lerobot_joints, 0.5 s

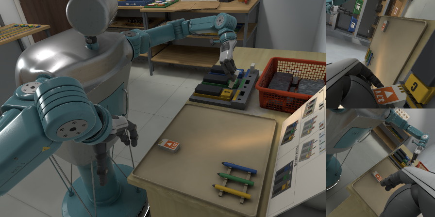R joints 98 69 -44 104 127 -103 -49, 449 -311 951, 0 0 -100, -11 99 0, 96, tips 15 -12 123, 21 106 124, 4 106 125. L joints 96 75 -64 103 116 -66 -77, 567 321 865, 43 -3 -90, 3 100 -2, 19, tips 16 -23 124, 15 -71 125, 6 -45 63. Torso joints 102. Base. Camera 734 -608 1317, -40 74 -54, 90 42 -9
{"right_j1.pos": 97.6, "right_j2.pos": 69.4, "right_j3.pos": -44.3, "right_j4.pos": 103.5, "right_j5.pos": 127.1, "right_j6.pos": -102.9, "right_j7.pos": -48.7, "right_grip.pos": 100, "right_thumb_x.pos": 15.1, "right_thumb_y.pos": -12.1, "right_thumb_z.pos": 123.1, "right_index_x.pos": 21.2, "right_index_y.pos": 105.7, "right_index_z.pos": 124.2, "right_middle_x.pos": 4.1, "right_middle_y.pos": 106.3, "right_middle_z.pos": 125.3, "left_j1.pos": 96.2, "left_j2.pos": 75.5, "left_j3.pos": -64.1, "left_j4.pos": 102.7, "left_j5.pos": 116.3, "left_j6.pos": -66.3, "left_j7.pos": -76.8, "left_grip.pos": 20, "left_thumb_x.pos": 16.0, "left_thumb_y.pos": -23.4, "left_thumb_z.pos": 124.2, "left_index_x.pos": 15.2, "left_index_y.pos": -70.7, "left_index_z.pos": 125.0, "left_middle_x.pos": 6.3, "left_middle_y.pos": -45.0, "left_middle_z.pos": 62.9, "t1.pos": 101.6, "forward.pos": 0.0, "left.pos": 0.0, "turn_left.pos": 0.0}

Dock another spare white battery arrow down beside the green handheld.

{"right_j1.pos": 97.6, "right_j2.pos": 69.4, "right_j3.pos": -44.3, "right_j4.pos": 103.5, "right_j5.pos": 127.1, "right_j6.pos": -102.9, "right_j7.pos": -48.7, "right_grip.pos": 100, "right_thumb_x.pos": 15.0, "right_thumb_y.pos": -12.0, "right_thumb_z.pos": 123.1, "right_index_x.pos": 21.2, "right_index_y.pos": 105.6, "right_index_z.pos": 124.3, "right_middle_x.pos": 4.0, "right_middle_y.pos": 106.3, "right_middle_z.pos": 125.3, "left_j1.pos": 84.1, "left_j2.pos": 84.6, "left_j3.pos": -60.9, "left_j4.pos": 89.7, "left_j5.pos": 133.1, "left_j6.pos": -56.1, "left_j7.pos": -115.9, "left_grip.pos": 4, "left_thumb_x.pos": 17.1, "left_thumb_y.pos": -39.0, "left_thumb_z.pos": 120.4, "left_index_x.pos": 17.2, "left_index_y.pos": -56.5, "left_index_z.pos": 121.7, "left_middle_x.pos": 6.4, "left_middle_y.pos": -45.0, "left_middle_z.pos": 62.8, "t1.pos": 101.6, "forward.pos": 0.1, "left.pos": -0.2, "turn_left.pos": 0.0}
